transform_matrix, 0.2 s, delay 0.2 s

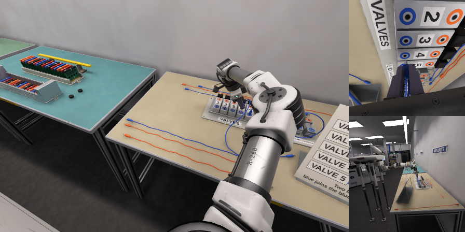R 934 -40 94, 14 -51 -85, 96 26 0, 10. Base. Camera 246 32 593, 67 29 -69, 39 -92 0
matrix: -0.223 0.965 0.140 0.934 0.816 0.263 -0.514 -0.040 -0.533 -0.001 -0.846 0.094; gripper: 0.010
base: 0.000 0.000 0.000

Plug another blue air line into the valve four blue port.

matrix: -0.223 0.965 0.140 0.934 0.816 0.264 -0.515 -0.040 -0.533 -0.001 -0.846 0.094; gripper: 0.000
